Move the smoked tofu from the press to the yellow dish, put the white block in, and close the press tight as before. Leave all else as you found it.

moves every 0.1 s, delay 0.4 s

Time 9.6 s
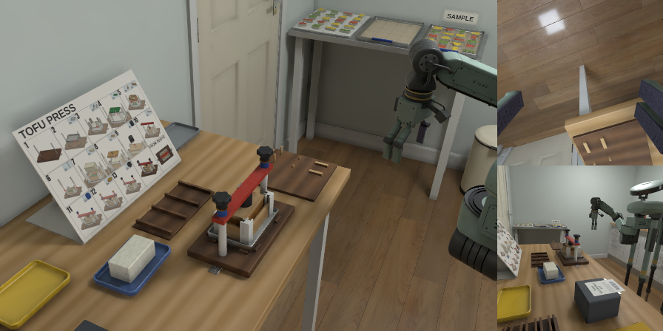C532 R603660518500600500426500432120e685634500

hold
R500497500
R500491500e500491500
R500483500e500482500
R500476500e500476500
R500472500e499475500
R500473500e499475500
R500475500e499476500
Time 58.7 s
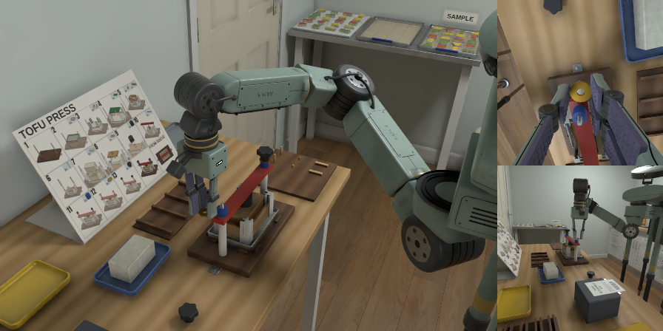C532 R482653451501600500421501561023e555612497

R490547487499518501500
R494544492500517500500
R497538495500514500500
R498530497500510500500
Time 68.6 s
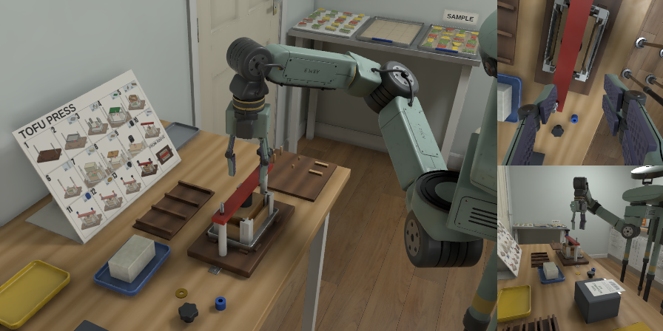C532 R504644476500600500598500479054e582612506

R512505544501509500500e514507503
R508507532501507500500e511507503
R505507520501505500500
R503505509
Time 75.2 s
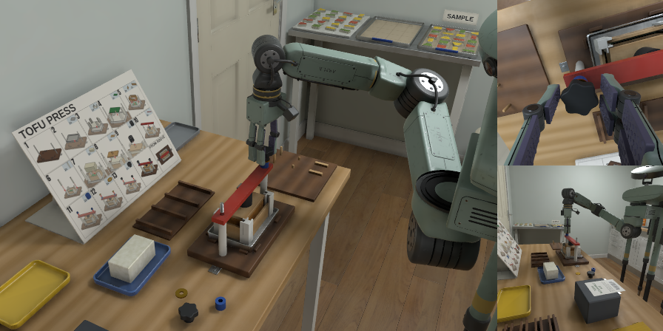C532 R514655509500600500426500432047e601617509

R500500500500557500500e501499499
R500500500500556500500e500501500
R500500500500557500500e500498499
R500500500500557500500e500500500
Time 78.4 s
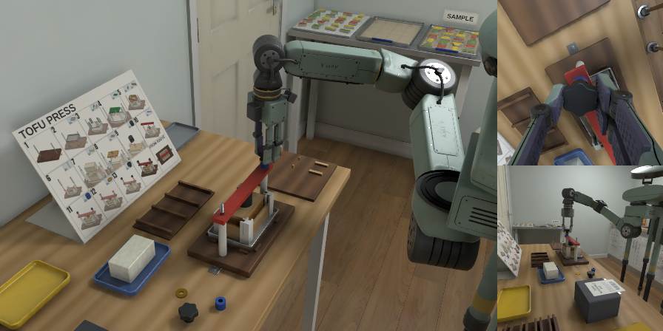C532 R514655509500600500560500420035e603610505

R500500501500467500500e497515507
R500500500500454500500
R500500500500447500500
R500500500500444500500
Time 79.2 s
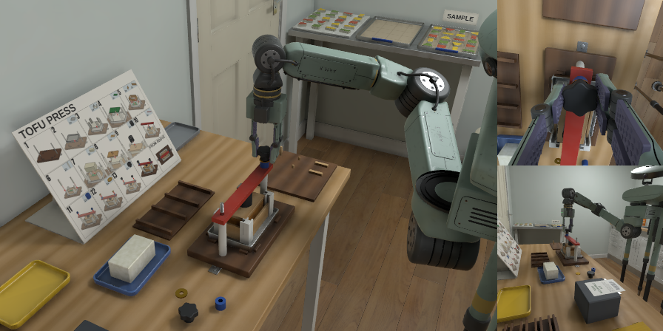C532 R514655509500600500597500476035e602617508

R500500500500442500500
R500500500500443500500e500498499
R500500500500444500500
R500500500500444500500e500498499
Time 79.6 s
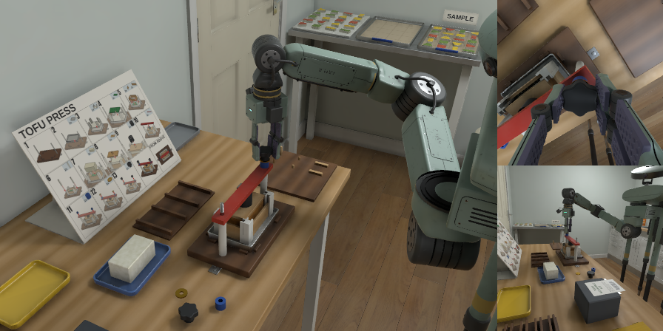C532 R514655509500600500584500554035e601620510

R500500501500442500500e500500500
R500500501500442500500e501494498
R500500501500443500500e500499500
R500500501500442500500e499502501
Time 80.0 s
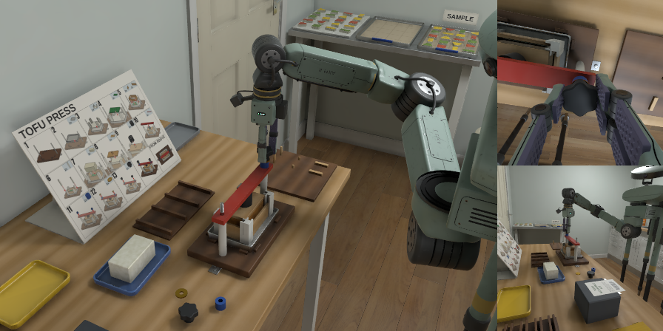C532 R514655509500600500520500598035e601620510

R500500501500442500500e500500500
R500500501500443500500
R500500501500443500500e500500500
R500500501500443500500e500500500
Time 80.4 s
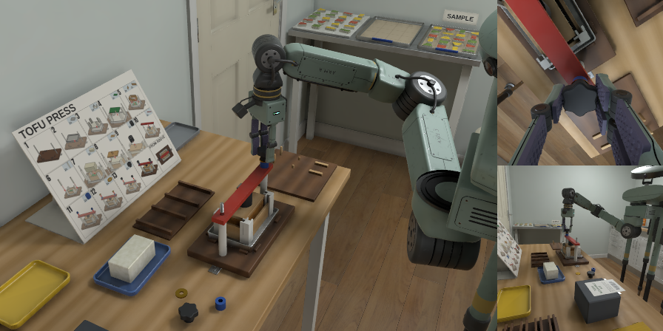C532 R514655509500600500442500582035e601619509

R500500501500443500500e502494498
R500500501500442500500
R500500501500442500500e501498499
R500500501500444500500e500499499
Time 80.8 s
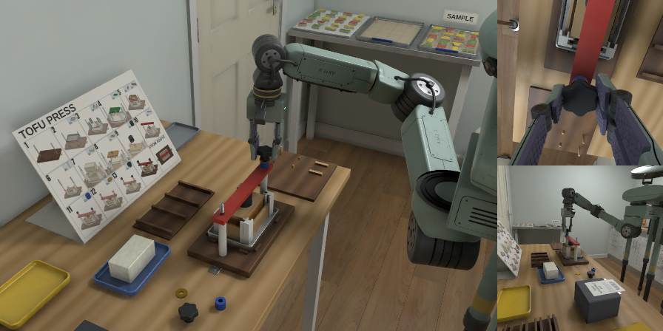C532 R514655509500600500401500514035e601621510

R500500501500446500500
R500500501500458500500
R500500501500472500512
R500500501500487500500
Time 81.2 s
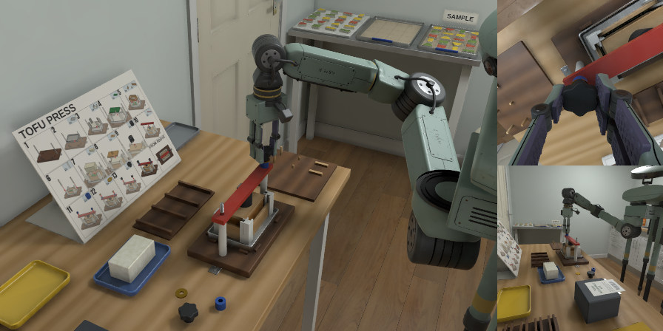C532 R514655509500600500422500437035e601620510

hold
hold
R500500500500500500500
hold
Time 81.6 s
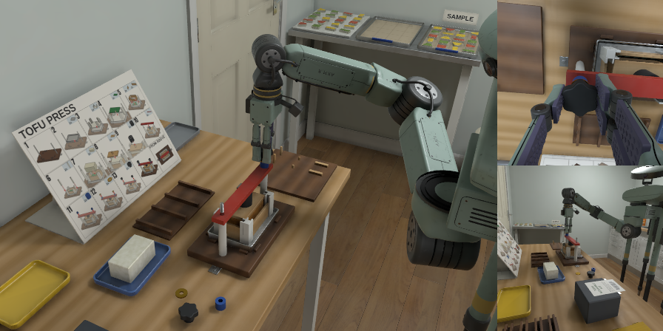C532 R514655509500600500465500406036e600623511

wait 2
R500500500500515500500
R500500500500532500500
R500500500500546500500e505483494
R500500500500553500500
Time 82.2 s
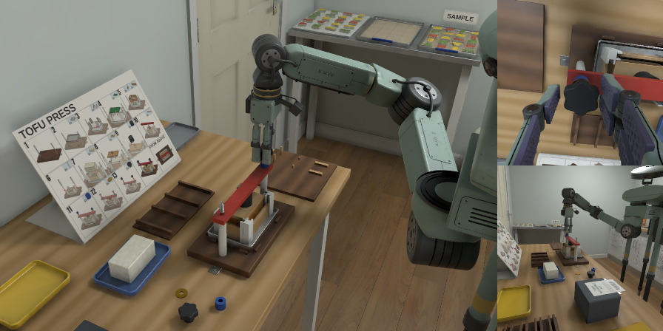C532 R514655510500600500466500406047e600623511

R500499499500555500500
R500499499500557500500
R500500500500557500500
R500500500500557500500e502492496
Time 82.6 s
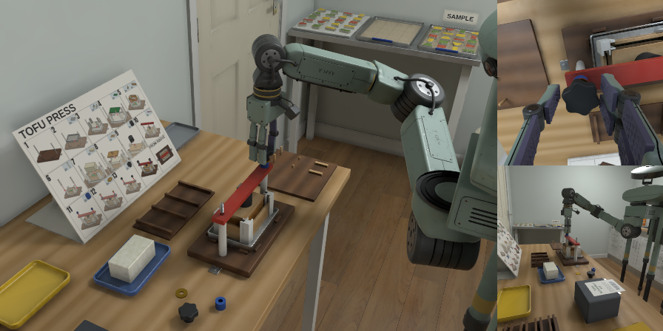C532 R514655510500600500433500426047e601620510

R500500500500556500500e501497498
R500500500500556500500e500502501
R500500500500556500500e501499500
R500500500500557500500e500501501
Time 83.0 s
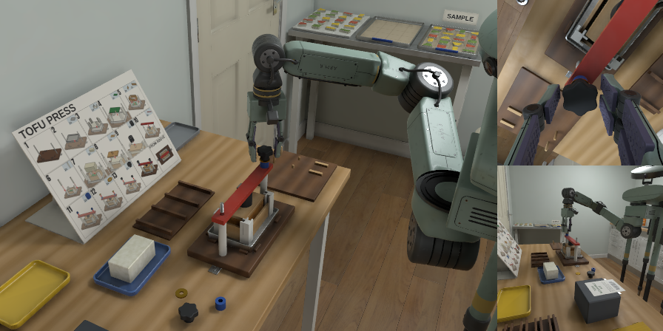C532 R514655509500600500400500496047e603612506

R500500500500558500500e501498499
R500500500500556500500e500501500
R500500500500556500500e500498499
R500500500500557500500e500501500
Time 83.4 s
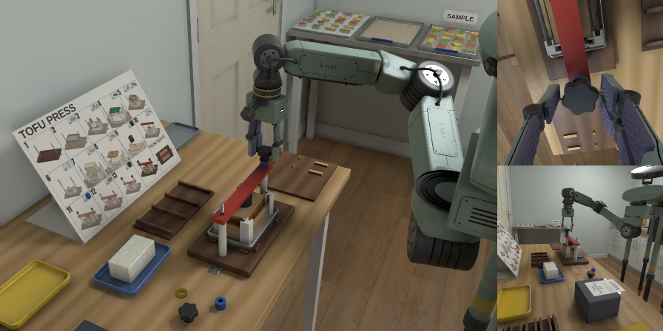C532 R514655509500600500428500569047e603612506

R500500500500556500500e500498499
R500500500500556500500e500501501
R500500500500556500500e499503502
R500500500500556500500e499502501
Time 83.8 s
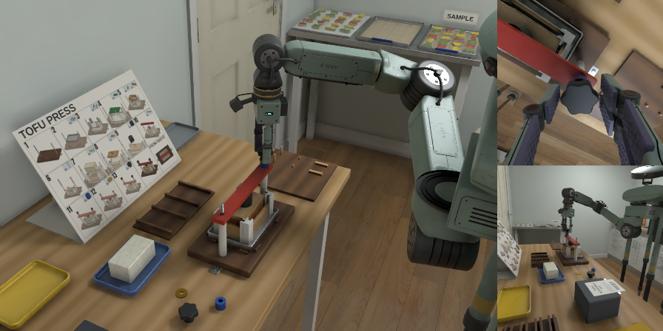C532 R514655510500600500501500600047e603611506

R500500500500556500500e499501500
R500500500500556500500e500499499
R500500500500557500500e500500500
R500500500500557500500e499499500
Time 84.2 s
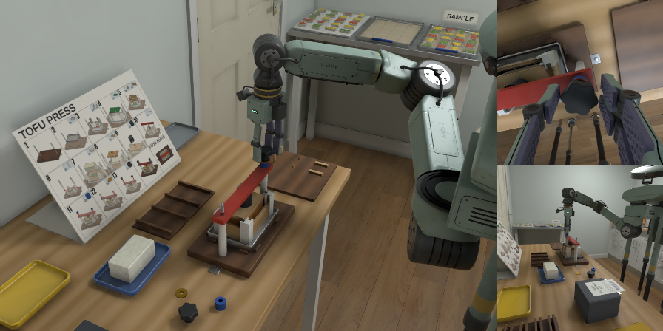C532 R514655510500600500573500568047e603612506

R500500500500557500500e499501501
R500500500500555500500e500499500
R500500500500543500500
R500500500500528500500
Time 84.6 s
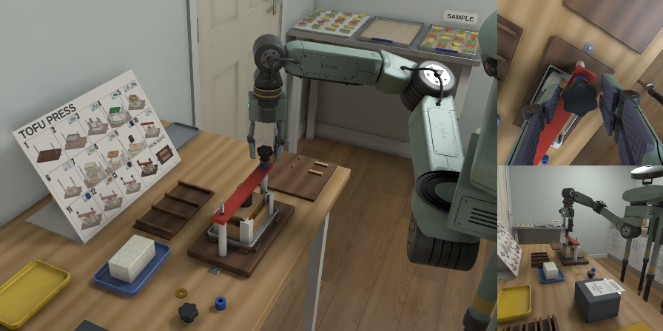C532 R514655510500600500600500495047e603612506

R500500500500514500500
hold
hold
R500500500500500500479
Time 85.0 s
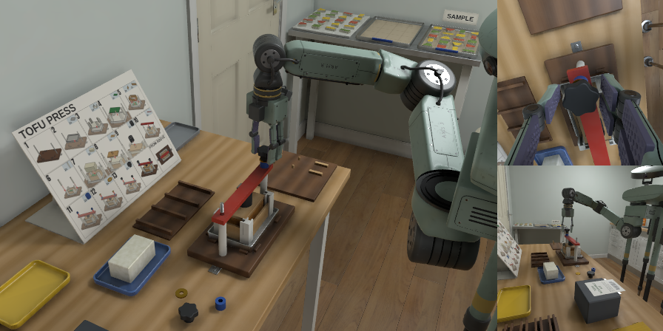C532 R514655510500600500571500430047e603611506

hold
hold
hold
hold
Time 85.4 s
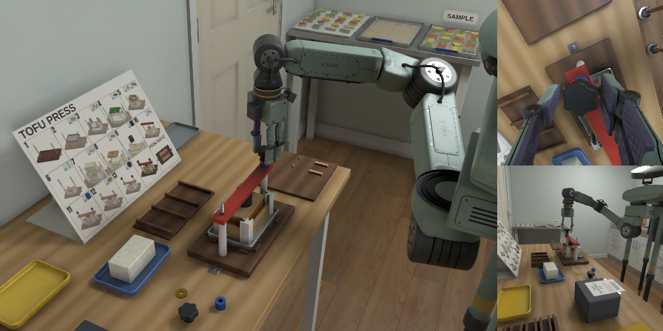C532 R514655510500600500562500422047e603609505

hold
hold
hold
R500500501500484500500
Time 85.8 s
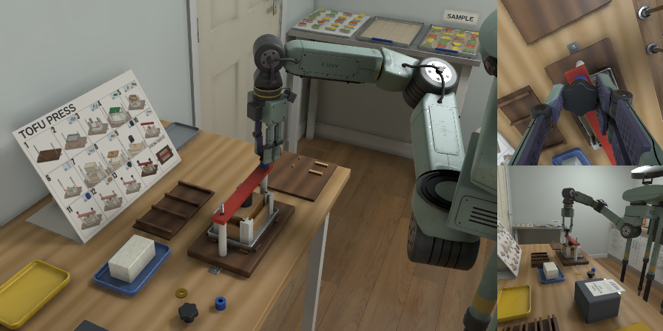C532 R514655509500600500562500421035e603609505

R500500501500467500500
R500500501500454500500e496519509
R500500500500448500500
R500500500500444500500
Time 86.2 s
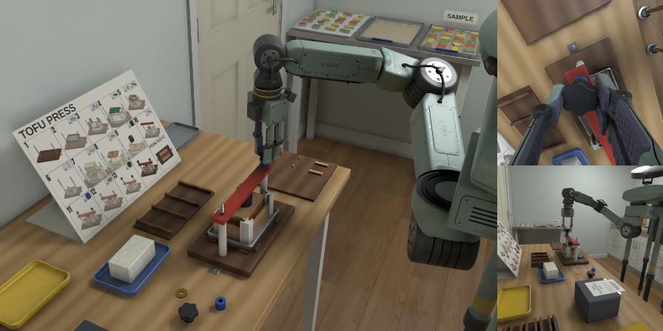C532 R514655509500600500562500421035e603609505

R500500500500443500500
R500500501500443500500e497507503
R500500501500444500500
R500500501500444500500e500500500
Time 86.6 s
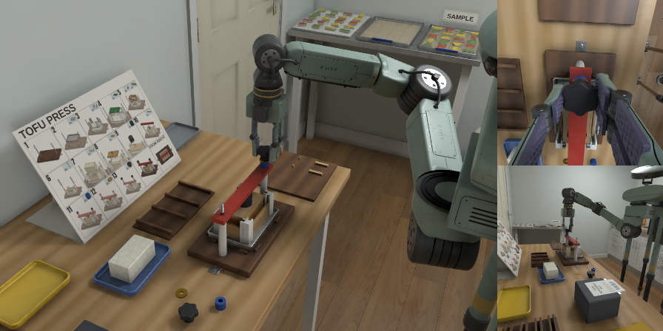C532 R514655509500600500595500468035e602616508

R500500500500443500500e501498499
R500500500500443500500e501495498
R500500500500443500500e501498499
R500500501500443500500e499502501
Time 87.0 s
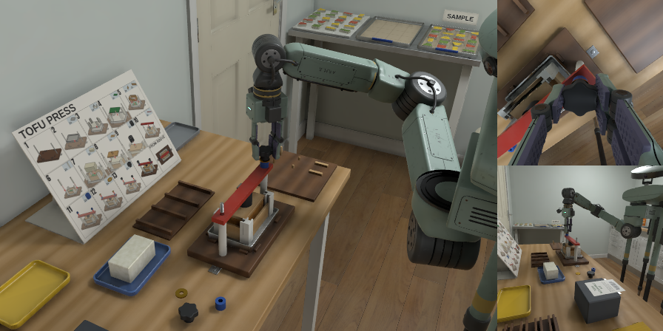C532 R514655509500600500589500547035e601620510

R500500501500444500500e500500500
R500500501500443500500
R500500501500443500500e500498499
R500500501500443500500
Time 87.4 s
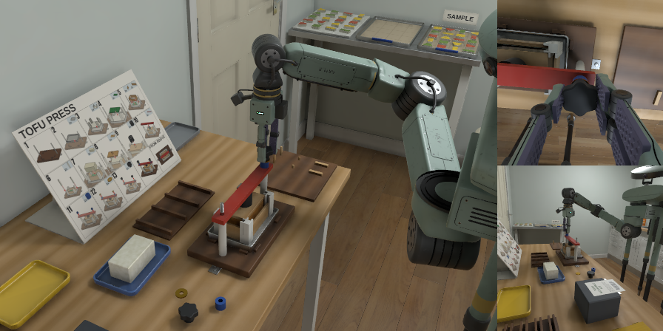C532 R514655509500600500527500596035e601619509

R500500501500443500500e501498499
R500499501500443500500e500499500
R500499501500444500500e502495498
R500499501500443500500e501498499
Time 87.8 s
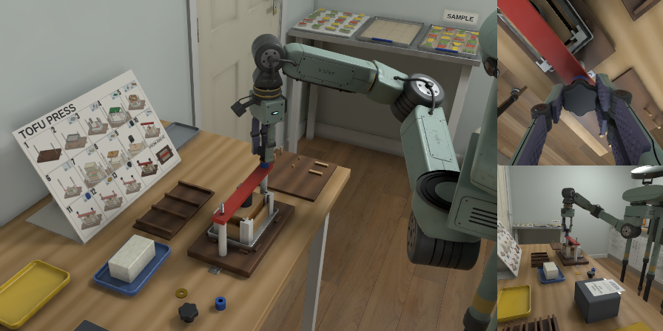C532 R514655509500600500450500587035e600620510

R500499501500444500500e499500500
R500499501500443500500e500499500
R500499501500443500500
R500499501500443500500e500498499
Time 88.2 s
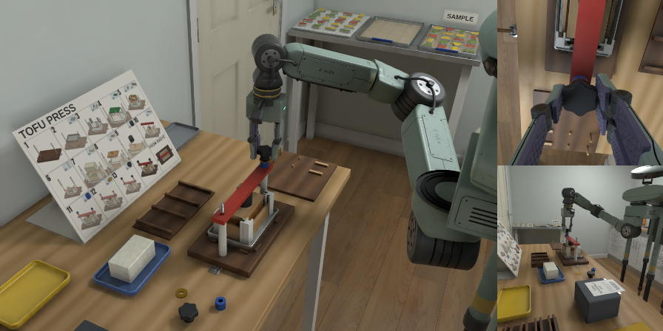C532 R514655509500600500403500523035e601620510

R500499501500445500500e500498499
R500499501500457500500
R500500501500473500512
R500500501500487500500
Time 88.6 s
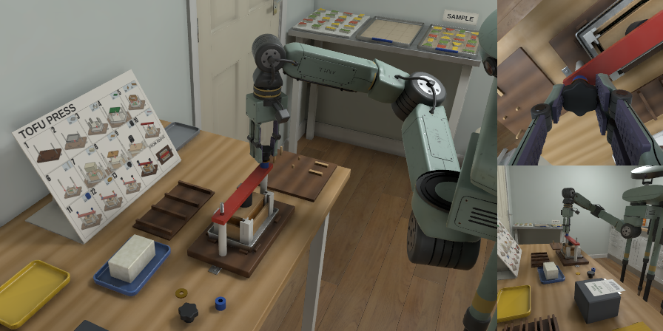C532 R514655509500600500416500446035e601621510

hold
hold
hold
hold
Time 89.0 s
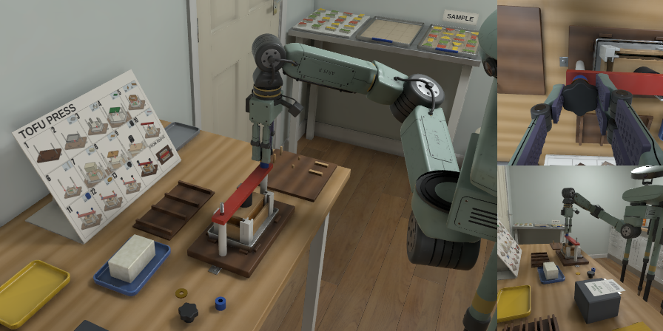C532 R514655510500600500462500408037e600622510

R500500500500515500500
R500499500500532500500
R500499500500546500500
R500500500500553500500
R500500500500556500500e506479491
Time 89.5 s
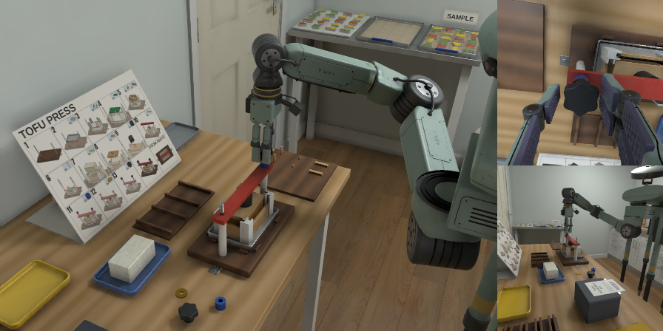C532 R514655510500600500465500406047e600622510

R500500499500557500500
R500500500500557500500e502490495
R500500500500557500500e501496498
R500500500500557500500e500502501
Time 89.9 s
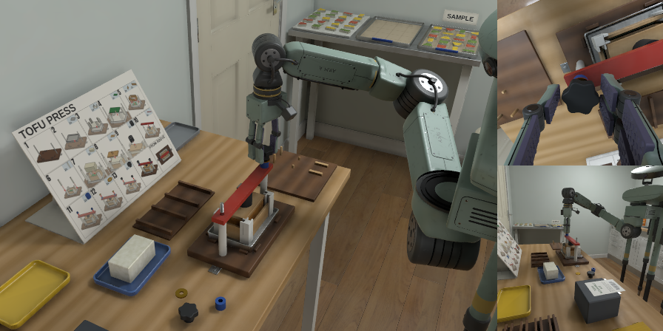C532 R514655510500600500420500440047e601617508

R500499500500556500500
R500500500500556500500e499502501
R500500500500557500500
R500501500500557500500e500503501
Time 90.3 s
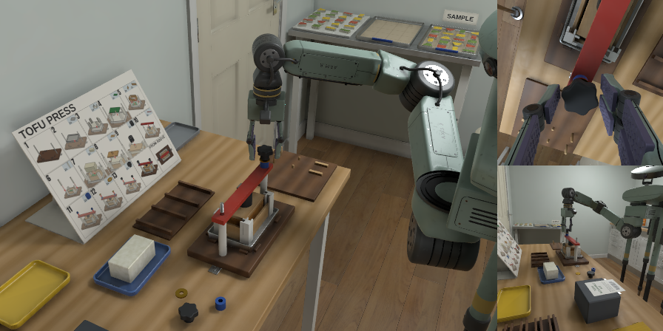C532 R514655510500600500402500518047e603611506

R500499500500557500500e501498499
R500500500500557500500e500503502
R500500500500558500500e500500500
R500501500500557500500e500504502
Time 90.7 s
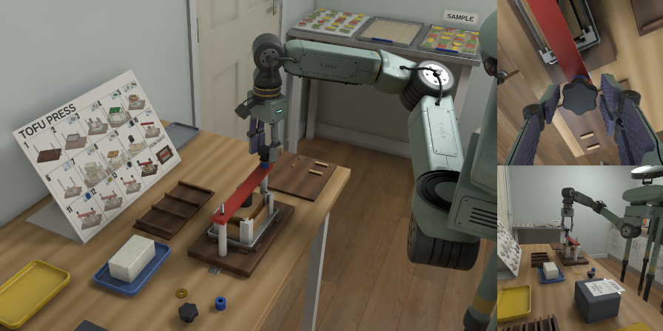C532 R514655510500600500446500584047e603611506

R500500500500557500500e499500500
R500499500500557500500e500500500
R500500500500557500500e501498499
R500500500500558500500e500500500
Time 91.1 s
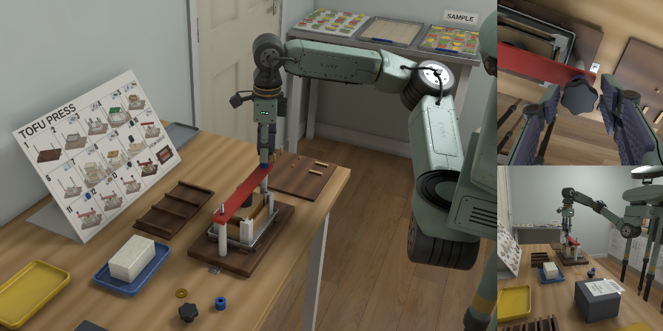C532 R514655510500600500523500597047e603611506

R500500500500558500500e500498499
R500500500500556500500e500501500
R500500500500557500500e499503502
R500500500500557500500e499502501
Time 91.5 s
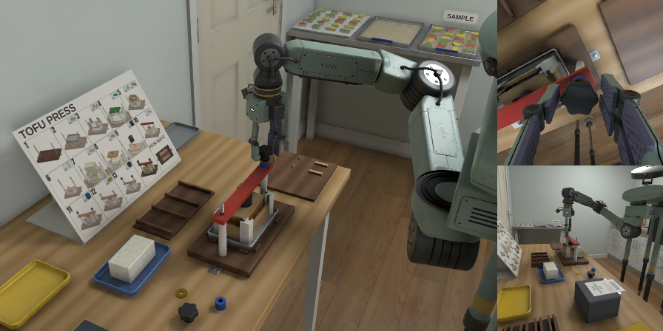C532 R514655510500600500581500559047e603611506

R500500500500556500500
R500500500500543500500e500496498
R500500500500527500500e499505503
R500501500500513500500
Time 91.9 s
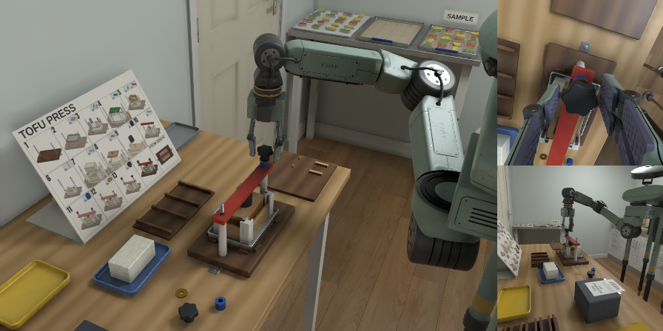C532 R514655510500600500596500472047e603612506

hold
hold
R500500500500500500479
hold
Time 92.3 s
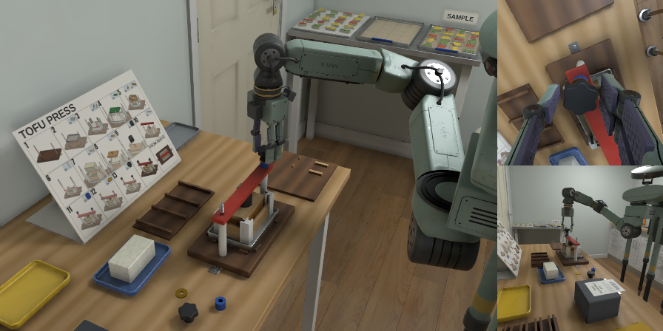C532 R514654510500600500565500424047e603611506

hold
hold
hold
hold
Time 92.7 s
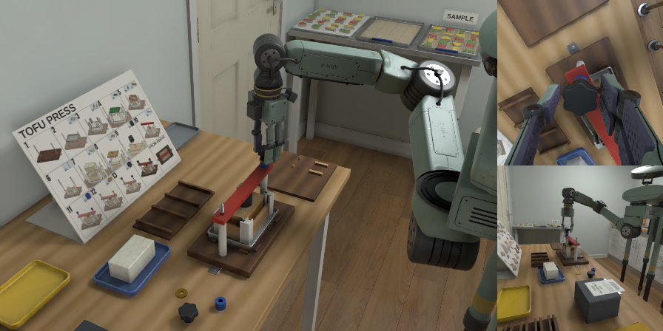C532 R514655510500600500558500419046e603611506

hold
hold
R500499500500484500500
R500499500500468500500
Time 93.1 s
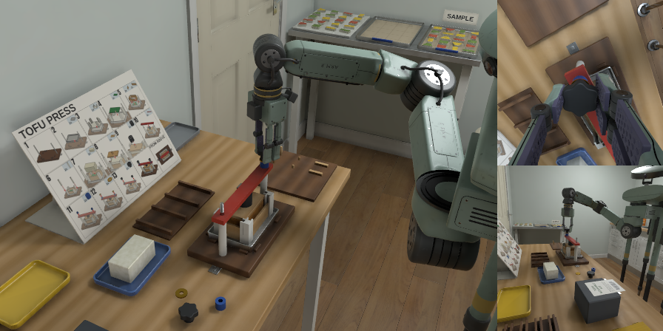C532 R514655509500600500558500419035e603611506

R500499500500454500500e495519509
R500499500500447500500
R500499500500444500500
R500499500500443500500e497506502
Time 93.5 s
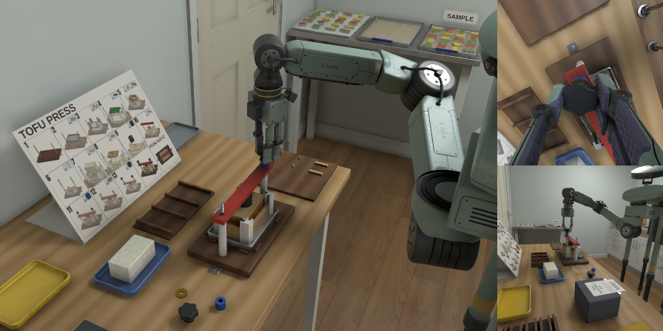C532 R514655509500600500564500423035e603612506

R500499500500442500500e498503501
R500499500500442500500e501495498
R500499500500442500500
R500499500500442500500e500498499
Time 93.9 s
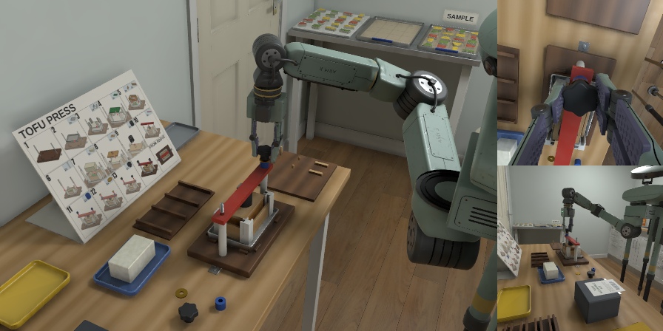C532 R514655509500600500599500484035e601620510

R500499500500443500500e500500500
R500499500500443500500e501497499
R500499500500443500500e500497499
R501499500500442500500e500501500
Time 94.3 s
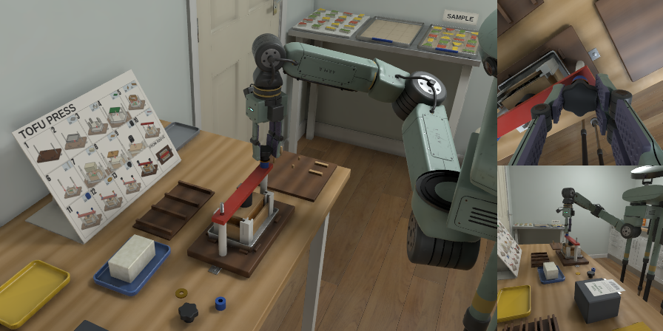C532 R514655509500600500579500561035e601620510

R501499501500443500500e500500500
R501499501500443500500
R501499501500442500500e501497499
R500499501500443500500
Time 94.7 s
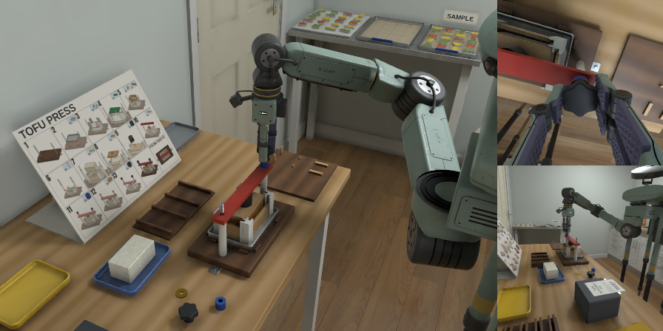C532 R514655509500600500510500599035e601619509

R500499501500443500500e502495498
R500499501500443500500e500499500
R500499501500442500500e502497499
R500499501500443500500e500500500
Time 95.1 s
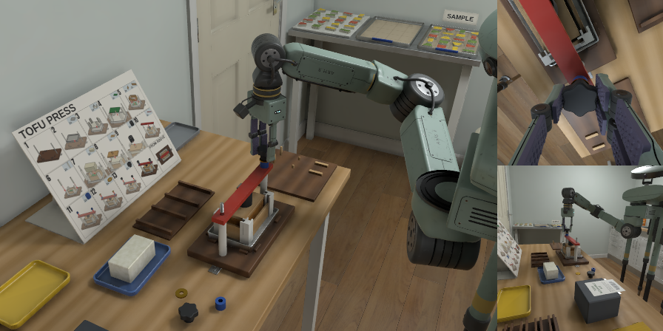C532 R514655509500600500434500575035e600620510

R500499501500442500500e500501500
R500499501500442500500e500500500
R500499501500443500500
R500499501500444500500e499503501
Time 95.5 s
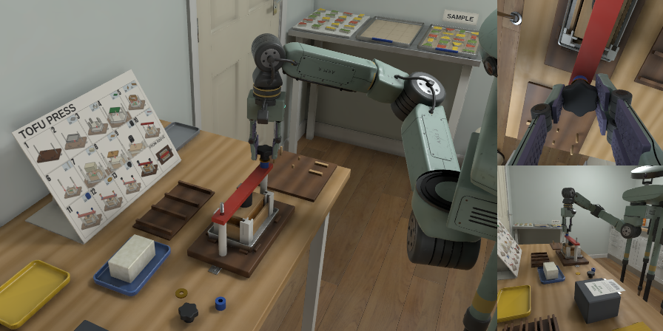C532 R514655509500600500400500505035e601620510

R500499501500458500500e501496498
R500499501500473500512
R500499501500487500500
hold
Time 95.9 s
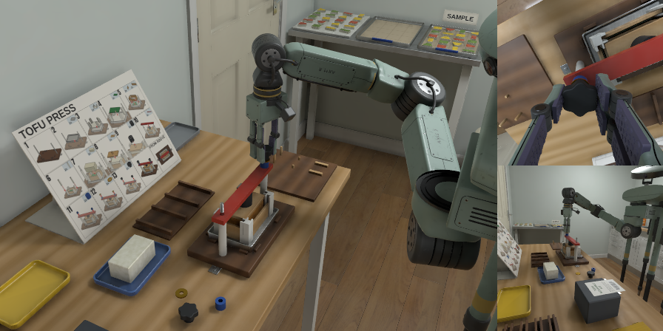C532 R514655509500600500429500430035e600621510

hold
hold
hold
R500500500500516500500
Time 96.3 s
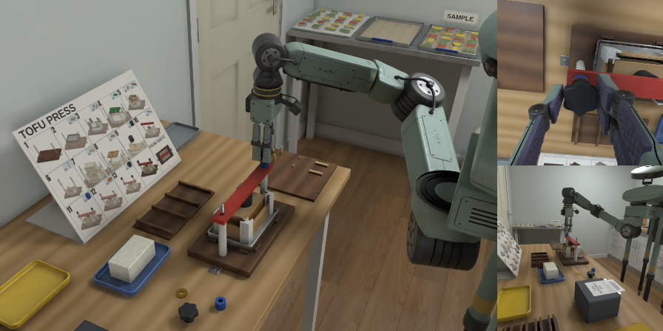C532 R514654510500600500466500406042e600620510

R500500500500532500500e504487495
R500500500500545500500
R500500500500553500500
R500500500500556500500
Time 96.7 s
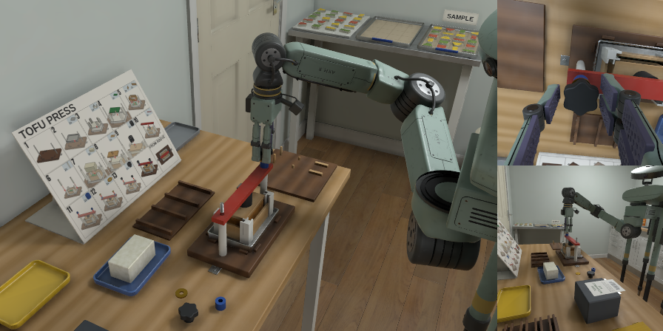C532 R514654510500600500464500407047e600621510

R500500500500557500500e503487494
R500500500500556500500e502492496
R500500500500556500500e501499499
R500500500500557500500e501500500
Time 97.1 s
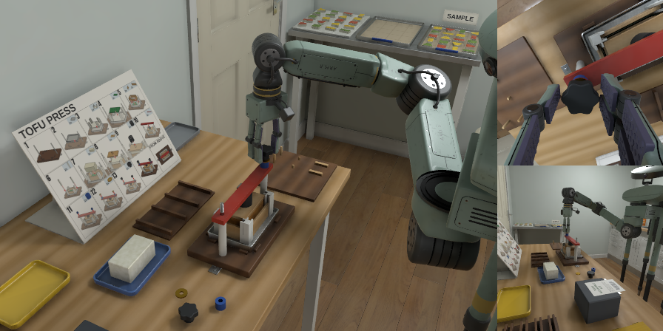C532 R514654510500600500414500449047e602615507

R500500500500557500500e500505503
R500500500500557500500
R500501500500557500500e500502501
R500500500501557500500e501499499
